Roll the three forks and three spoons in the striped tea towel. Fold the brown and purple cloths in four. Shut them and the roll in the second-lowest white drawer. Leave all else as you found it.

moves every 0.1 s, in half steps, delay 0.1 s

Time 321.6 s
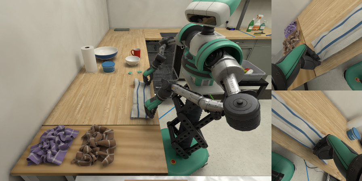C535 R521656495512599500401512498000t517544624i521557625m504549626r488548622l472550609e564603578 L521656410513599500599487498000t515461625i521448626m503452626r487453622l472451609e582586337

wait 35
Rt500516493i499493497m501495497r500501500l500501500 Lt502481493i500510496m501504498r500499500l499499501
Rt499499499i500505501m500509501r498514502l496512503 Lt500497498i501496500m500490501r498486503l497488503
Rt498473502i500524502m500529502r498531502l497528503 Lt500523501i500477502m500470502r498469503l497469502
Rt499462502i500533501m500539500r500540500l500536499 Lt499537500i500459500m500462500r499460500l500465500
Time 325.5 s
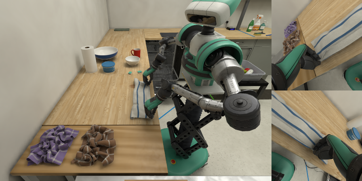C535 R521656495512599500401512498000t517545623i521560625m504554626r487555623l470557611e564603578 L521656410513599500599487498000t516460624i522445626m504447626r486445624l470444611e582586337

Rt499461501i500528500m500529499r501529498l502527497 Lt500537500i499467499m501471499r501474498l502472497
Rm500515498r502514498l502513497 Lt500521498i499481497m501485498r502488498l502486497
Rm500507499r501506499l502508497 Lm500492499r502493498l502491497
Rt500497499i500501499l502506498 Lm500495499
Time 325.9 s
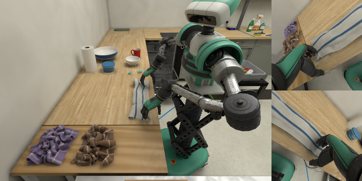C535 R521656495512599500401512498072t515503625i521591626m504589626r487590622l471588610e564603578 L521657410513599500599487498072t515497625i521409626m504412626r487413623l471411609e582586337

hold
hold
Rl500502499
hold
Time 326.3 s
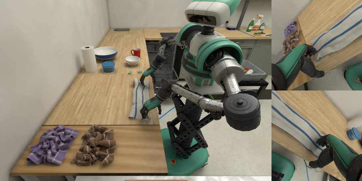C535 R521656495512599500401512498075t515502624i521592625m504592626r488592622l473593608e564603578 L521656410513599500599487498076t515499624i521408625m504408625r488408621l472407608e582586337

hold
hold
L500498500
R501494501500502497500 L501494499498500496500
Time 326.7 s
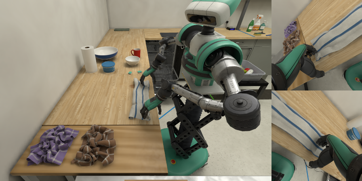C535 R521656495512599500401512498075t515502624i521592625m504592626r488592622l473591609e564603578 L521656410513599500599487498076t515499624i521408625m504408625r488408621l472407608e582586337

R501484501501502496500 L503490500500500494500
R497466500
R494458500
R497470500
